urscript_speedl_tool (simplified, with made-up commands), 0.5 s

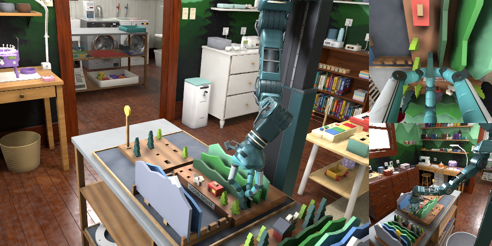R 221 541 785, 5 99 -9, 99 -4 11, 4, tips 0 -15 151, 11 6 151, -3 2 148. Base. Camera 645, 3 39 92, 100 -6 0

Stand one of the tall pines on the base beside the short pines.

speedl(in_tool([0.000, 0.000, 0.000, 0.00, 0.00, 0.00]), a=5)
rq_move(213)
set_thumb([0.000, -0.021, 0.003])
set_index([0.019, 0.011, 0.002])
set_middle([-0.026, 0.016, 0.006])
set_base([0.000, 0.000, 0.000])
